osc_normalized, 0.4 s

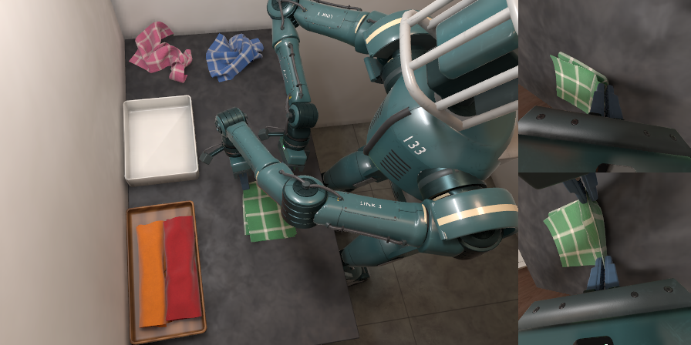R 313 -56 36, 21 42 -88, 1 -90 -43, 4. L 422 -54 36, -13 43 -89, 1 -90 -43, 4. Camera 511 372 1063, -12 -40 -91, -99 15 6

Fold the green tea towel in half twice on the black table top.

[-0.006, -0.063, -0.059, 0.008, -0.003, 0.001, 0.95, -0.003, -0.065, -0.058, 0.015, -0.001, 0.001, 0.89]
